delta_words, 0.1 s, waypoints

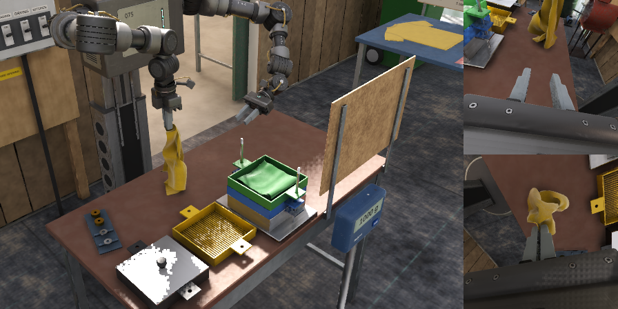R -203 803 1389, 0 100 1, 62 1 -79, 3. L 48 907 1616, -65 37 -66, -71 0 70, 34. Base. Camera 1049, 0 55 83, 100 -1 0

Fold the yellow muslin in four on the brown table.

R right 52 up 38 away 26 ccw 6 close 1 L right 2 down 32 near 2 tipnear 1 tipleft 1 close 3 B500500500
